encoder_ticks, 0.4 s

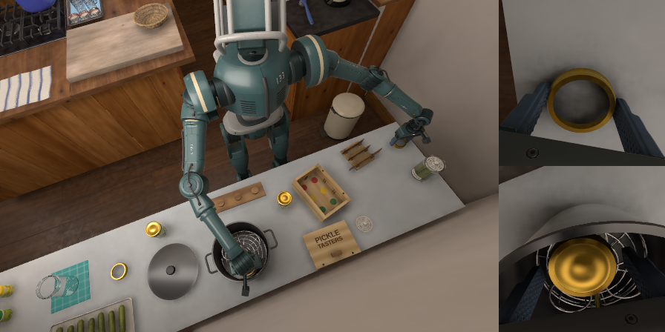R joints 70 25 -77 42 -106 80 23, 610 -276 116, 0 -2 -100, -10 -100 2, 88. L joints 18 61 -21 40 -107 69 -47, 326 678 16, 1 -1 -100, -17 -98 1, 72. Torso joints 485. Base. Camera 671 -213 1130, -42 9 -90, 35 93 -7
2844,2327,1169,2528,838,2956,2306,88,2249,2747,1806,2503,835,2831,1509,72,485,0,0,2048

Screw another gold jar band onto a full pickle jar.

2894,2370,1179,2621,850,3024,2343,88,2232,2812,1860,2617,828,2922,1646,60,486,0,0,2048
